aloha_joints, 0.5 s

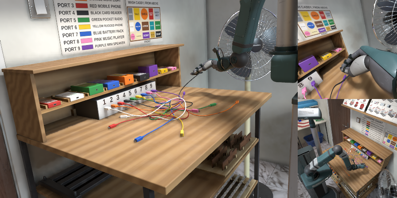R joints -71 53 112 -58 67, 233 621 903, -30 84 -46, 91 39 12, 0, tips 17 40 124, 23 49 124, 7 57 126. Torso joints 645. Base. Camera -909 7 1117, 75 61 -25, 61 -79 -8
[-1.243, 0.918, 1.961, -1.009, 1.177, 0.00, 0.017, 0.040, 0.124, 0.023, 0.049, 0.124, 0.007, 0.057, 0.126, 0.645, 0.000, 0.000, 0.000]

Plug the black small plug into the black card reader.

[-1.408, 0.890, 1.815, -0.620, 1.845, 0.00, 0.017, 0.055, 0.118, 0.022, 0.045, 0.122, 0.006, 0.046, 0.121, 0.645, 0.000, 0.000, 0.000]
